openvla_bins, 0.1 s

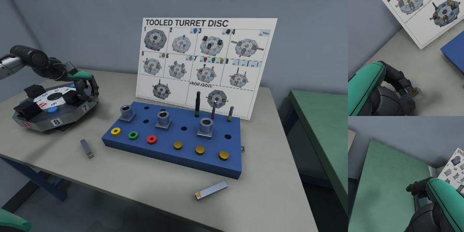R 475 -14 98, 4 76 65, 67 -50 55, 96, tips 15 -12 123, 21 106 124, 4 106 125, -13 107 122, -28 104 102. L -329 -75 586, 1 74 68, -31 65 -70, 10, tips 15 -33 124, 24 -58 126, 5 -59 126, -10 -42 56, -22 -42 51. Base. Head 17 32. Camera 381, -5 -76 -65

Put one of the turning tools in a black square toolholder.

128 128 128 128 128 128 255 128 128 128 128 128 128 128 128 128 128 128 128 128 128 128 127 128 129 126 129 124 0 128 128 128 128 128 128 128 128 128 128 128 128 128 128 128 128 128 128 128 128
